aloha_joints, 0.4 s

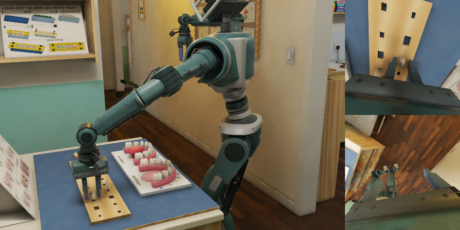R joints -5 116 23 119 -60 92 -144, 335 -345 1165, 0 0 -100, 0 -100 0, 110. L joints 51 84 -86 58 -72 59 -78, 309 680 824, 1 -1 -100, 73 69 0, 29. Torso joints 441. Base. Camera -327 1579 1371, 35 -90 -26, -93 -36 -2
[0.898, 1.459, -1.509, 1.011, -1.263, 1.025, -1.358, 0.26, -0.091, 2.017, 0.403, 2.073, -1.040, 1.598, -2.519, 1.00, 0.441, 0.000, 0.000, 0.000]

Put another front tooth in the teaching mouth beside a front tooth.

[0.896, 1.456, -1.510, 1.004, -1.261, 1.022, -1.361, 0.08, -0.092, 2.017, 0.403, 2.073, -1.040, 1.598, -2.519, 1.00, 0.441, 0.000, 0.000, 0.000]
